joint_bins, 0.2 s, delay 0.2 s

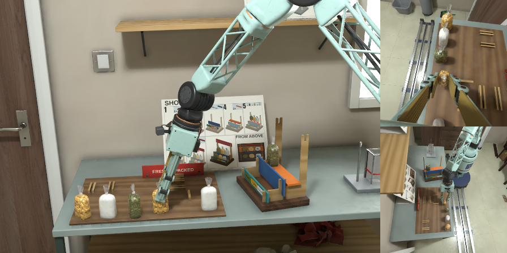R joints 57 36 104 27 25 -56, 552 -683 76, 32 -15 -94, -41 -91 0, 32. Torso joints 16. Base. Camera 1064 609 743, -41 -86 -31, -90 44 -3

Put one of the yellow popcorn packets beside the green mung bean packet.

130 119 132 115 128 151 46 128 128 128 128
